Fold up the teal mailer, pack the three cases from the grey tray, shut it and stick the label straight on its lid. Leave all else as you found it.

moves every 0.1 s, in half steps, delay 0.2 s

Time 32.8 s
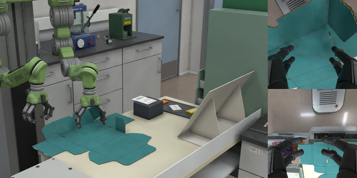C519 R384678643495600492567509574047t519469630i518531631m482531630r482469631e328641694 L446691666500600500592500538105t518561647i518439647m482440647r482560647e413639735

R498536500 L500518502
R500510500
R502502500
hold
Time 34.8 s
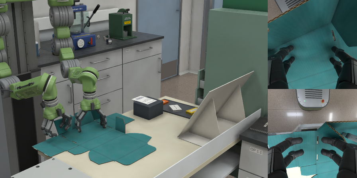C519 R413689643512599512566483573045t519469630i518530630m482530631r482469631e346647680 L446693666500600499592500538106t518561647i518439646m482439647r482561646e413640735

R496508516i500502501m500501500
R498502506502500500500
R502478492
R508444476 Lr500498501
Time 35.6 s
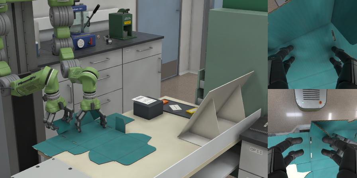C519 R414678644512598513566482573047t519469630i518532631m482531631r482469631e349641678 L446693666500600499592500538106t518561647i518439646m482439647r482561646e413640735

R533508412508500494500
R539518405510500492500
R543526413506500490500 L498518504498498496500i500500501
R551538425502500486500 L498516506492498488500
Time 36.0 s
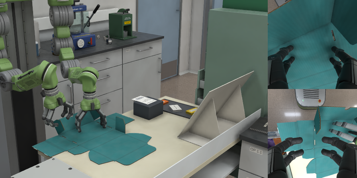C519 R418673628515597518565476572046t519469630i518531631m482531631r482469631e358635666 L446693666500600499592500538106t518561647i518439646m482439647r482561646e413640735

R559548439500502484500 L496514506486500482500m500501500
R563552447498502482500 L494514506484498478500t500501500
R551542459496502484500 L496514506488498482500
R526522480 L498516504494498490500i500501501
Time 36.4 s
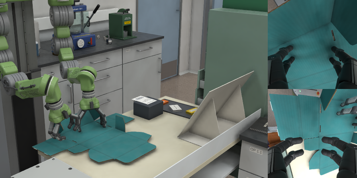C519 R430681613524595522562468571046t519469630i518531631m482531631r482469631e365636655 L446692667508599491592496538106t519561646i518438646m482439647r482561647e409643742

R508506496
hold
L500518502
Li500501501
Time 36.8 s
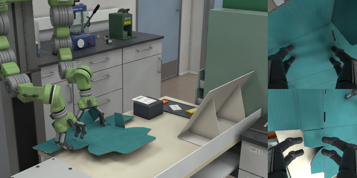C519 R435685609529594520561466571046t519469630i518531631m482531631r482469631e366636653 L446692667512598487592494539106t519561646i518439646m482439647r482561647e408644744

R500502500 Lr500499500
R500504498 Li500502502
hold
hold
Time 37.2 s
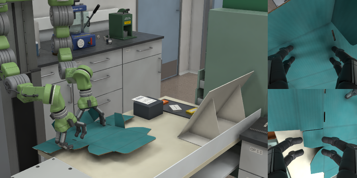C519 R435686609529594520561466571046t519469630i518531631m482531631r482469631e366636654 L446692667512598487592494539106t519561646i518439646m482439647r482561647e408644744

Lt499499500
hold
R500504500 Lt499499501
R500528502502498504500
R500550504502498508500 Li500502501
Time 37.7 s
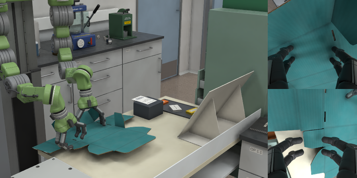C519 R435686609529594520561466571046t519469630i518531631m482531631r482469631e366637654 L446692667512598487592494539106t518561646i518439647m482439647r482561647e408644744

R502538506
R508514510
R514500516496500498500
R518494522494500496500 Lt500498500
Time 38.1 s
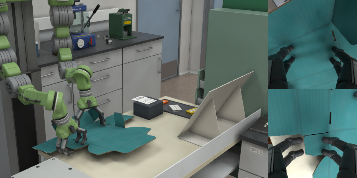C519 R436693611526594521562467572046t519469630i518531631m482531631r482469631e367637654 L445692667512598487592494539106t518561647i518439647m482439647r482561647e408644744

R516484520500500498500 L502520502504500500500r500500499
R510478514508500500500 L504520500508500504500r500500499
R514470514510500502500 L504522500510498508500i500501500r500500501
R520468520508500504500 L502522500512498510500r500500501
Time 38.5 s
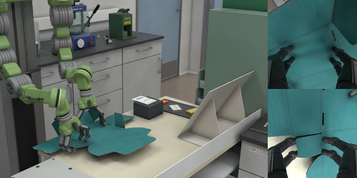C519 R439690614527594521561466572047t519468631i518531631m482531631r482469631e368637655 L446692667510599490592495538106t518561646i518439647m482439647r482561646e409643742

R528472528506500506500 L502520500512498510500
R536478532504500506500 L504520502512498510500i500501501
R541484539502500504500t500502500r500501499 L502518504508500506500
R543490545
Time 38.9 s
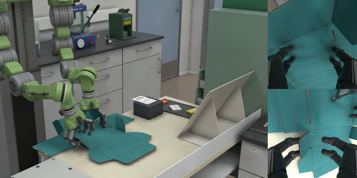C519 R444684620524594525562465570047t519468631i518531631m482531631r482468631e373634655 L446693666501600498592500538106t518561646i518439646m482439647r482561647e413641736

R543502547 Lt500498500
R541516545
R535530540498500504500 Li500502501
R528536532498500506500
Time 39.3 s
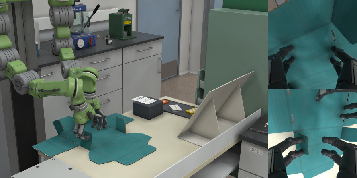C519 R453685630523594526563466570046t519469631i518531631m482531631r482469630e377634658 L446693666500600499592500538105t518560647i518439646m482439646r482561646e413640735

R518536520498500504500 Lt500499500
R510528510t500499500 Lm500500501
R504518506496500500500r500500501 Lt501500501i500502502
R502508504492500500500
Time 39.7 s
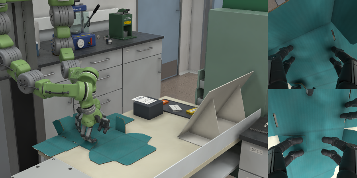C519 R458692635519595524564469570045t519470631i518531631m482531631r482469630e380634660 L446693666500600499592500538105t518560646i518439646m482439647r482561646e413640736

hold
R498498500498500500500 Li500502501m500499499
R490480490498500502500 L498518506502498500500t500501500
R480462478496500506500
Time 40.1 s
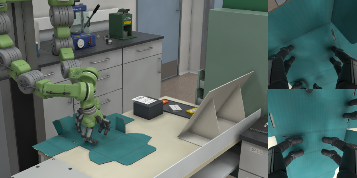C519 R458692635519596521564472572046t519469631i518531631m482531631r482469631e380635662 L446693666500600499593500538105t519560647i518439647m482439647r482561647e413640735

R470460466488500512500
R461468461482500518500 Li500502500
R453484461478500522500 Lm500501500
R450496465480500520500
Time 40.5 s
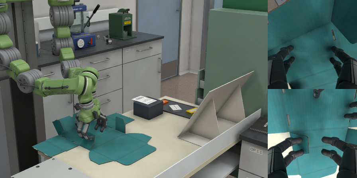C519 R451685628512598513566483573046t519469631i518531631m482531631r482469631e379632661 L446693666500600499592500538105t519560647i518439647m482439646r482561647e413640735

R460494469484500516500 Lr500498500
R476486468490500510500 Lt500501499
R490490480
R498496494498500502500 Lr500498501
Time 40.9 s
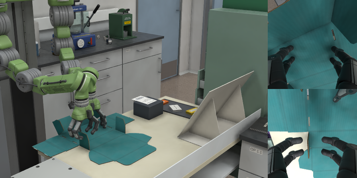C519 R443683620501600501567499574046t519469631i518531631m482531631r482469631e378631661 L446693666500600499592500538105t519560647i518439646m482439646r482561646e413640735

R500500500 Lt500501500
hold
Rm500494504r500506504
hold
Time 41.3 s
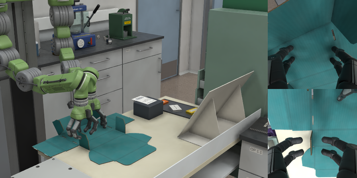C519 R443682619500600500567500574046t519469631i518531631m482531631r482469631e378631661 L446693666500600499592500538106t519561646i518439646m482439646r482561646e413640735

Rm500494504r500506504
Rm500494503r500507503 Lr500497501
Rm500493503r500507503
Rm500493503r500507503
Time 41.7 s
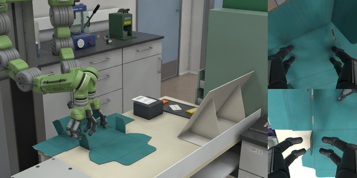C519 R443683619500600500567500574046t519469631i518531631m482525636r482475636e378631661 L446693666500600499592500538106t519561646i518439646m482439646r482561646e413640735

Rm500493503r500507503
Rm500493502r500507502
Rm500493502r500507502 Li500502501
Rm500493502r500507502 Li500503502r500497502
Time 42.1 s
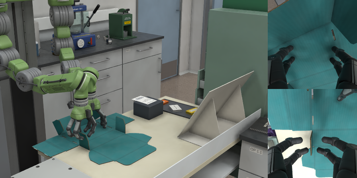C519 R443683619500600500567500574046t519469631i518531631m482518639r482483640e378631661 L446693666500600499592500538106t519561646i518439646m482439646r482561646e413640735

Rm500493502r500507502
Rm500493502r500507502
Rm500493501r500507501
Rm500492500r500508500 Lt500499500r500497501
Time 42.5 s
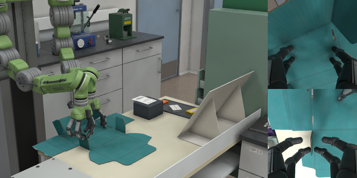C519 R443682619500600500567500574046t519469631i518531631m482510642r482491642e378631661 L446693666500600499592500538106t519561646i518439647m482439646r482561647e413640735

Rm500491500r500509499
Rr500510499
Rm500490498r500511497
Rm500487495r500514494
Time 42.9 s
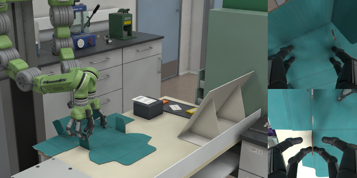C519 R443682619500600500567500574046t519469631i518531631m482507645r482493645e378631661 L446693666500600499592500538106t519561646i518439647m482439646r482561647e413640735

Rm500485492r500515492 Lr500497500
hold
hold
L498518506i500503500
hold
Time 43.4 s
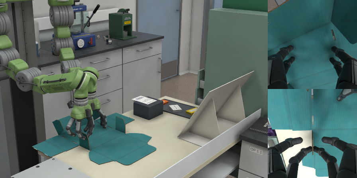C519 R443682619500600500567500574046t519469631i518531631m482507645r482494645e378631661 L446693666500600499592501538106t519560646i518439647m482439646r482561646e413640735

Lr500496501
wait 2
R496498504 L498526506t500500501
R492494508 L498532506r500496502
R484488518 L498534506i500504502m500500501
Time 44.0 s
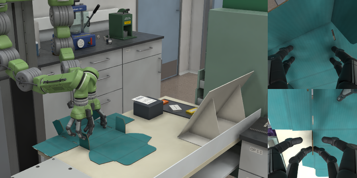C519 R443682619500600500567500574046t519469631i518531631m482507645r482494645e378631661 L446693666500600499592500538106t519561646i518439646m482439646r482561646e413640735

R476486526 Lt499500501
R470488536
R465494542
R461504545 Lt499500500
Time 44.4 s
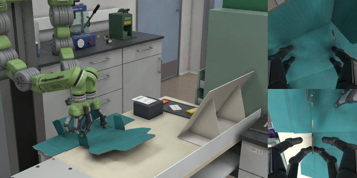C519 R439679624501600499567500574046t519469631i518531631m482507645r482494645e374633665 L446693666500600499592500538106t519561647i518439646m482440647r482561647e413640735

R463510541 Li500504502
R478510526
Lr500495501
R500504502 Lm500499500
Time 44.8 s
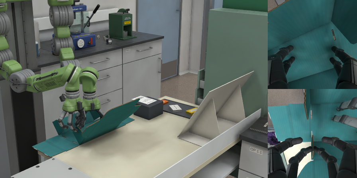C519 R431679632501600499567500574046t519469631i518531631m482507645r482494645e366637670 L446693666500600499592500538106t518561647i518439646m482440647r482561647e413640735

R500504502
R498504504
R494508510
R490512516502500502500 Lr500495502
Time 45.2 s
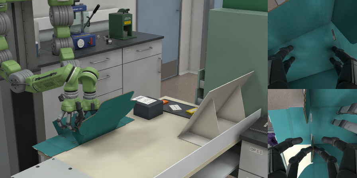C519 R431679632501600499567500574046t519469631i518531631m482507645r482494645e366637670 L446693666500600499592500538106t518561647i518439647m482439647r482561646e413640735

R484520524 Lm500499500
R478526526
R478528524 L498530506
R484526518 L498526506
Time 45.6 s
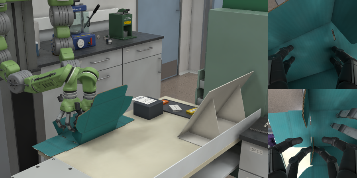C519 R428682636500600499567500574046t519469631i518531631m482507645r482493645e362639673 L446693666500600499592500538106t518561647i518439647m482439647r482561646e413640735

R492516510 Lr500494502
R496508506
hold
hold
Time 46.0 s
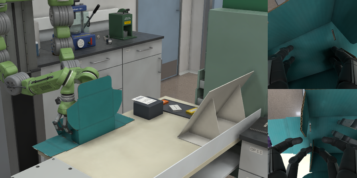C519 R425685638501600499567500574046t519469631i518531631m482507645r482493645e360641675 L446693666500600499592500538106t518561647i518439647m482439647r482561647e413640735

R498508504 L498486506
R498510504 L496450508502496500500
L480422514500484500500t501500500i500501500r500499500
L456422531500470500500i500498499r500503499
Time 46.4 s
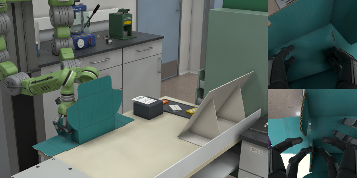C519 R425685638501600500567500574046t519469631i518531631m482507644r482494644e360641675 L446688667500600500592500539103t518561647i518442648m482439647r482557648e413639735

L437436545500464500500i500497499r500504499
L427462559500462500500i500497499m500499499r500504499
L433486557500462502500
L447508547502464502500
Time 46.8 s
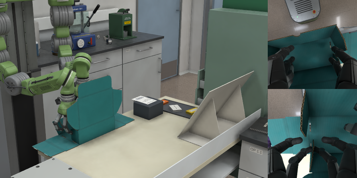C519 R425685639501600500567500574046t519469631i518531631m482507644r482494644e360641675 L434676676501600499580500560105t519561647i518440647m482439647r482559647e407637745

L466534528502476502500
L488546508502488502500
L520530482
L543504461
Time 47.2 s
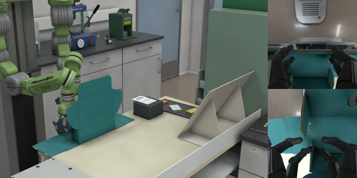C519 R425685639501600500567500574046t519469631i518531631m482507644r482494644e360641675 L426681682500600500568500574105t519561647i518439647m482439646r482561647e404642752

L545494457
L536498466
L520498482t499500500i500501500
hold
